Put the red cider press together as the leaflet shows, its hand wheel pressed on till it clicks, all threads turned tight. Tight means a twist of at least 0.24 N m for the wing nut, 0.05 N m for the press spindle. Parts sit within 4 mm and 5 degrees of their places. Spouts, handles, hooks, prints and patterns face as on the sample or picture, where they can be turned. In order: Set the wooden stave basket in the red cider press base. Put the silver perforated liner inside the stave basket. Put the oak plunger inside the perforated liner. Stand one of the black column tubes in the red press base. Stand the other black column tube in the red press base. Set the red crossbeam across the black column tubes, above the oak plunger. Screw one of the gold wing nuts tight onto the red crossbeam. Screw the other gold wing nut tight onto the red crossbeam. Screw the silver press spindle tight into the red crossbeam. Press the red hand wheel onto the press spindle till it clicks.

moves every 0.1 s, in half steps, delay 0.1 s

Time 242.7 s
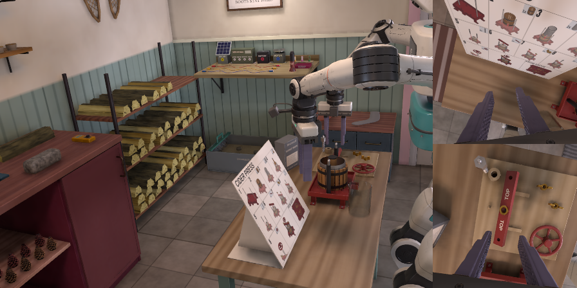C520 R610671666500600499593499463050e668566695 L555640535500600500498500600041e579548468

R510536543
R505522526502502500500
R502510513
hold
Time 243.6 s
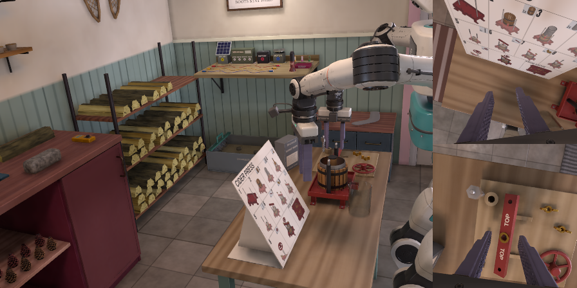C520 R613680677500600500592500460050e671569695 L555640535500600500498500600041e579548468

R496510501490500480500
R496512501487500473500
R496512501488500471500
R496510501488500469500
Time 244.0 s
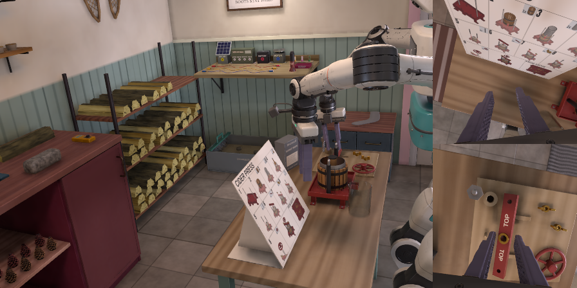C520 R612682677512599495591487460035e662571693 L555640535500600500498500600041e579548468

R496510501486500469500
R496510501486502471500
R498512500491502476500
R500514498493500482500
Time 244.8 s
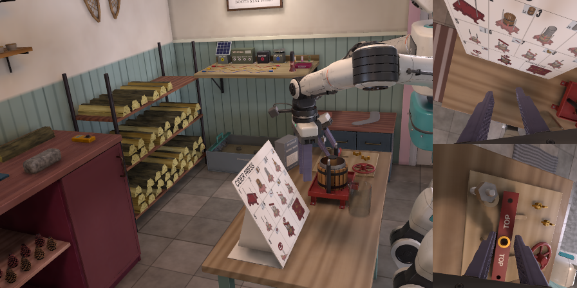C520 R612687676544587480580451465035e642584682 L555640535500600500498500600041e579548468

R505510497
hold
hold
R500502500500500500482
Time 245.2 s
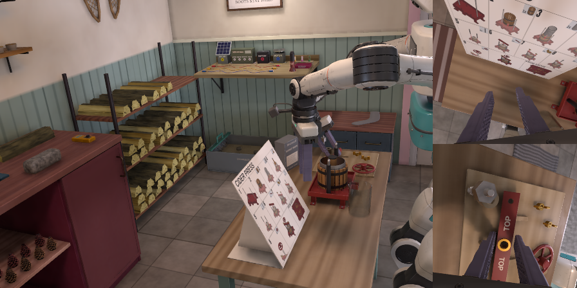C520 R613690676544587480580451465035e642585682 L555640535500600500498500600041e579548468

hold
hold
hold
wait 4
R500490500
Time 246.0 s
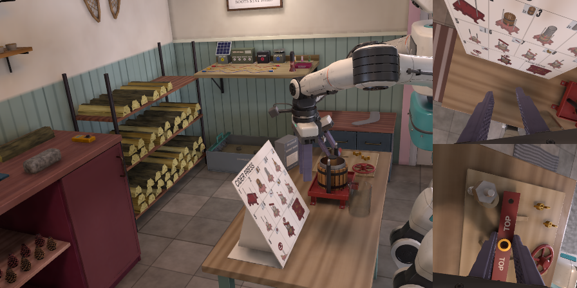C520 R613690676544587480580451465028e642585682 L555640535500600500498500600041e579548468

R500478498502500502500
R495452495504500509500
R488430487507500518500
R478414469510500522500
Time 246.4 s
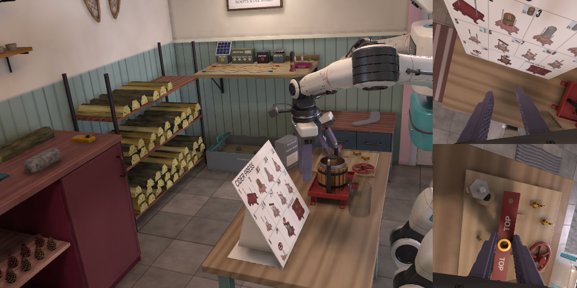C520 R613686675541589482582455464028e645581685 L555640536500600500498500600041e579548468

R470414449509500524500
R462422433509500526500e527444516
R462430425509500526500e515456507
R463434419511500527500e504462501
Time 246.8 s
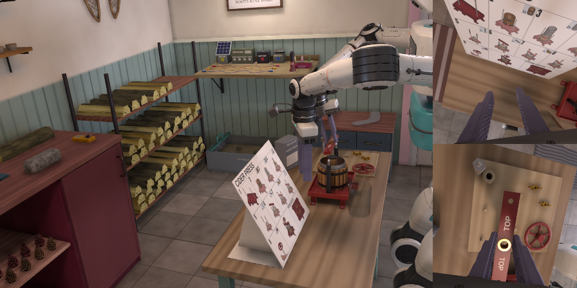C520 R607669666523597490588475461028e654567691 L555640535500600500498500600041e579548468

R466436418511500527500e496466497
R470436416508500522500e484466491
R472436415505500515500e469468483
R477442410502500509500e451472472
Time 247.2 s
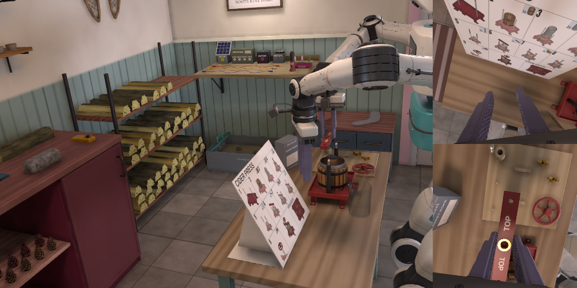C520 R599654646502600499591497459028e653559690 L555640535500600500498500600041e579548468

R480450406e440476463
R483464401e433482456
R488478400e434486452
R492492409e440496453
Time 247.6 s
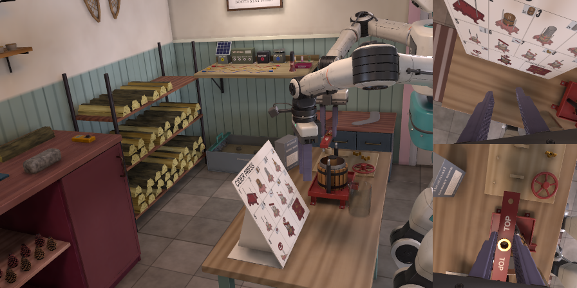C520 R595646625500600501591500459028e641554682 L555640535500600500498500600041e579548468

R493500423e449502457
R499506447e466504469
R499504467e481502482
Re493500493
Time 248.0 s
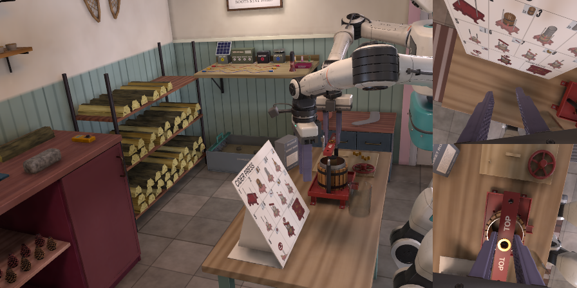C520 R594647611500600501591500459028e629554673 L555640535500600500498500600041e579548468

hold
hold
hold
R500502498
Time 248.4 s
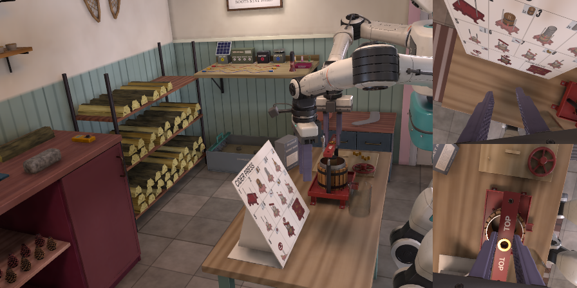C520 R594647610500600500591500459028e628554672 L555640535500600500498500600041e579548468

R500510498
R502514498
R502512500
R500510500
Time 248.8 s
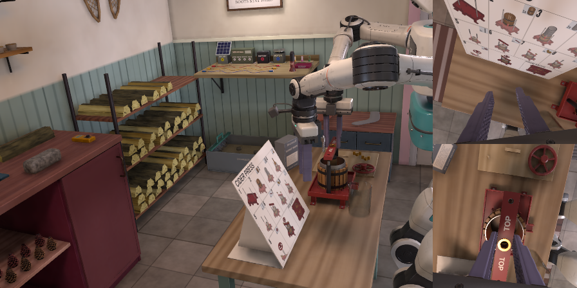C520 R594650610500600500591500459028e628556671 L555640535500600500498500600041e579548468

R500508500
R500504498498500500500
hold
R500494500
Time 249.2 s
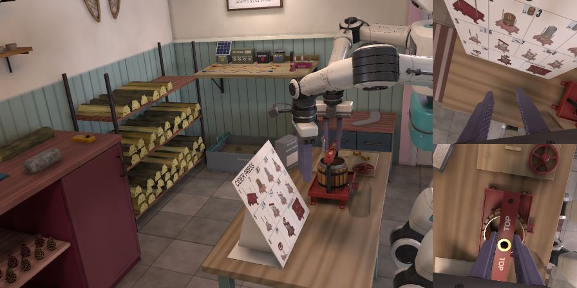C520 R594653610501600500591499460028e627557671 L555640535500600500498500600041e579548468

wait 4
R500498500
R500502500
R502504500
hold
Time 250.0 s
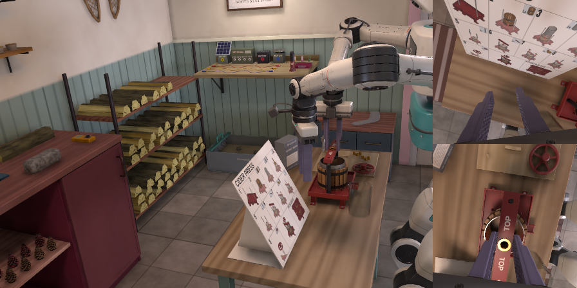C520 R594653610501600499591499459028e627558672 L555640535500600500498500600041e579548468

hold
R500496500
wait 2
R500500500
R500506498
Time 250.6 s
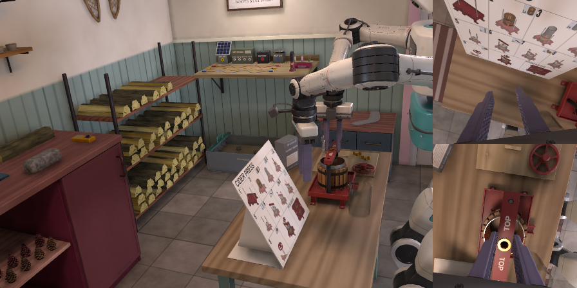C520 R594654610500600499591499460028e627558672 L555640535500600500498500600041e579548468

R500510498
R500508500
R500504500
hold
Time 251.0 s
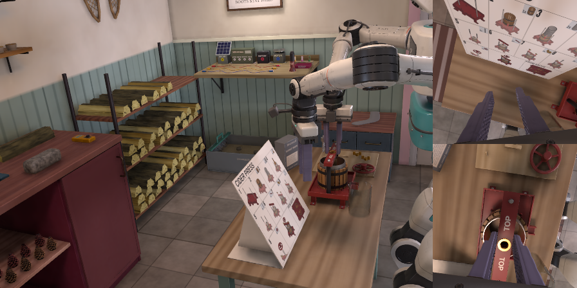C520 R594656610501600500591499459028e627560671 L555640535500600500498500600041e579548468

hold
R500504500500500500513
hold
hold
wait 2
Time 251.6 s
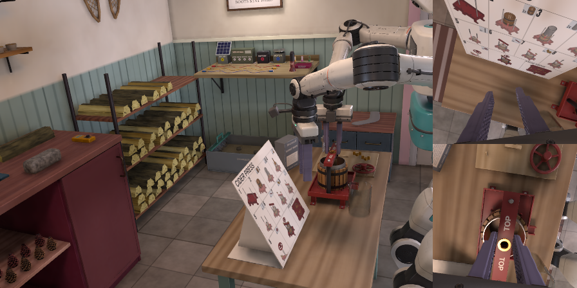C520 R594656610500600500591499459029e627560671 L555640535500600500498500600041e579548468

hold
hold
hold
R502490500
R505476505500500500516
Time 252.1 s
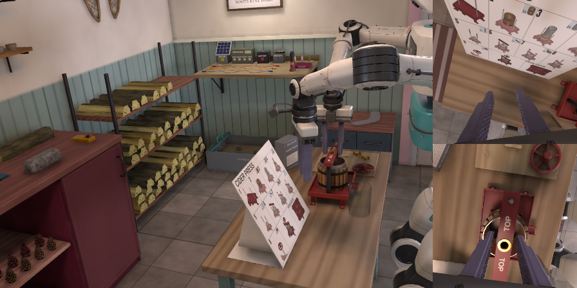C520 R594656610501600500591499459041e627560671 L555640535500600500498500600041e579548468

R513458517500502500500
R526450532500504500500
R544464554500504500500e561470549
R563486574500504500500
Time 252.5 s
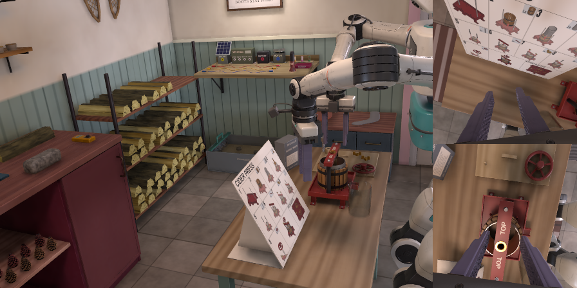C520 R598648615500600499591500458057e632556676 L555640535500600500498500600041e579548468

R569508581500504500500
R569522581500504498500
R566536579500504498500
R565546574502504498500
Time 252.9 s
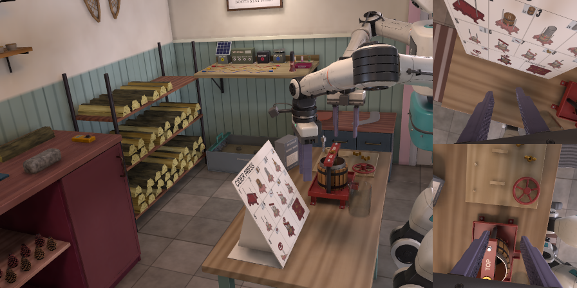C520 R611649630500600499590500455057e652556689 L555640535500600500498500600041e579548468

R563554572502504498500
R561556572500504498500e600544522
R559558571500506500500e605546513
R561558573502506500500e601534504 Le500502500
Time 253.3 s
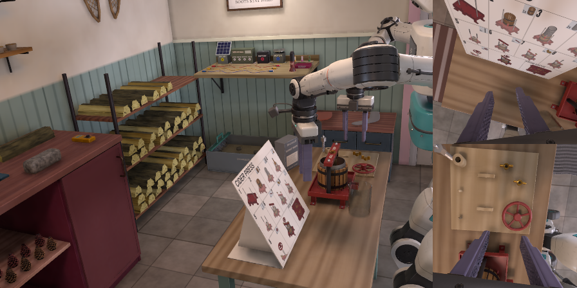C520 R625660646500600499588499453057e674564696 L555640535500600500498500600041e579548468

R559558571e593528494
R558556569502504498500
R551556559
R540550547500504500500
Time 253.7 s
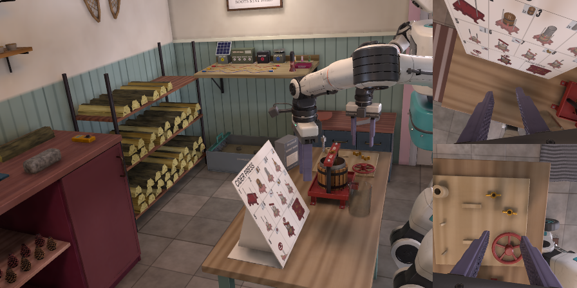C520 R639674663501600500586499449057e694570696 L555640535500600500498500600041e579548468

R528536532
R516522520
R506510509
hold
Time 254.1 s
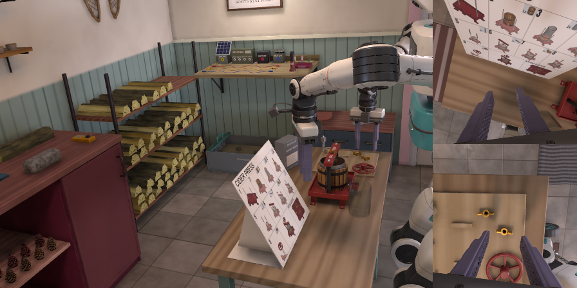C520 R644681669500600499586499448057e700570695 L555640535500600500498500600041e579548468

R500500500
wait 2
R498508500
R498520500
R500534500502502500500
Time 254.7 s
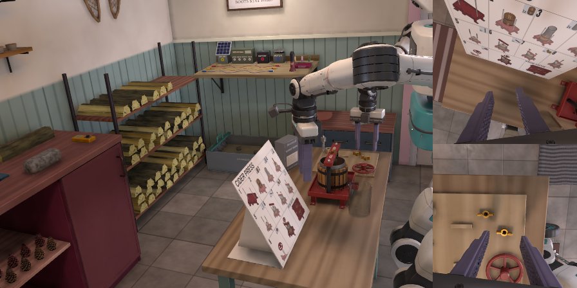C520 R644682669500600499586499448057e699570695 L555640535500600500498500600041e579548468

R500540500
R500534500
R500524500
R500512500
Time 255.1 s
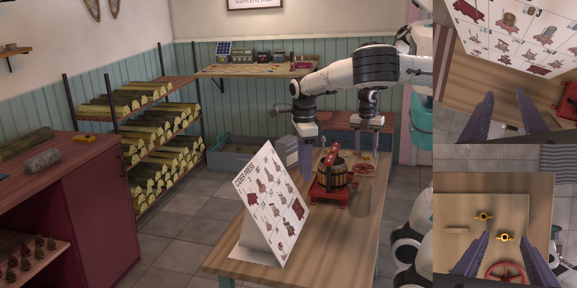C520 R644690669500600500585500447057e694572695 L555640535500600500498500600041e579548468

hold
R500500500
R500500500500500500467
hold
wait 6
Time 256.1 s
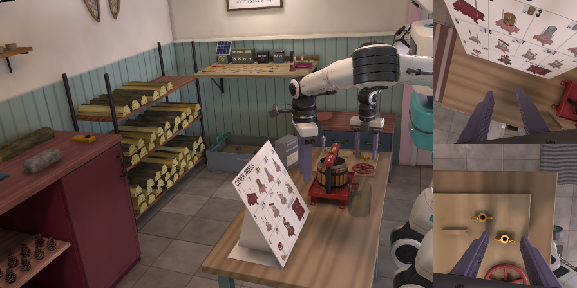C520 R644691669500600500585500447057e693573695 L555640535500600500498500600041e579548468

hold
hold
hold
hold
R500490500
